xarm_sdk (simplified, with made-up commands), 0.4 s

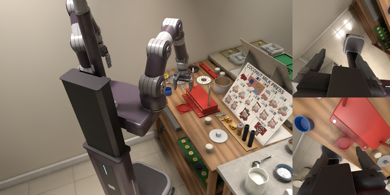R 447 -163 910, 0 -1 -100, 16 -99 1, 88. L 282 320 1082, 1 -1 -100, -1 -100 1, 94. Base. Camera -656 -664 1831, 63 46 -63, 51 -85 -11
right.set_servo_cartesian([446.8, -163.0, 910.1, 179.6, 0.0, 9.2])
right.set_gripper_position(796)
left.set_servo_cartesian([281.6, 320.2, 1082.0, 179.5, -0.7, -0.5])
left.set_gripper_position(850)
base.move(0.0, 0.0, 0.0)

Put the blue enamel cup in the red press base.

right.set_servo_cartesian([497.5, -54.5, 870.9, 180.0, -0.6, 12.9])
left.set_servo_cartesian([279.9, 321.9, 1082.3, 179.8, -0.1, -0.5])
